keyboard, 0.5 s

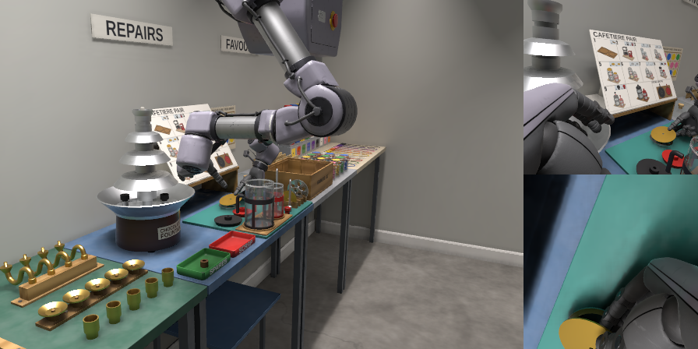R -93 460 1616, -63 32 -71, 11 94 32, 0, tips 15 42 124, 21 54 125, 5 52 125, -12 43 56, -28 40 51. L -139 271 1141, 37 68 63, 69 25 -68, 96, tips 15 11 123, 26 -103 125, 5 -104 125, -16 -104 122, -40 -101 104. Base. Camera 513, 0 23 97, 100 -1 0

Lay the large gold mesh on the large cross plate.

R> a1 f9 s1
